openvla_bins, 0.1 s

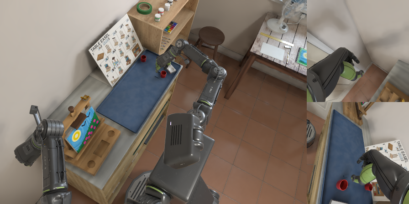R 50 -211 1504, -20 40 89, -85 38 -36, 29, tips 15 17 124, 15 77 126, 6 44 74, -10 41 66, -22 39 59. L -468 197 888, -22 37 90, 81 -45 38, 15, tips 15 -26 125, 15 -68 126, 6 -44 74, -10 -41 66, -21 -39 60. Base. Camera 1276, 10 -53 -84

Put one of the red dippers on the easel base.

137 126 140 131 128 130 76 128 128 128 128 128 128 128 128 128 128 128 128 128 128 128 128 128 128 128 128 128 40 128 128 128 128 128 128 128 128 128 128 128 128 128 128 128 128 128 128
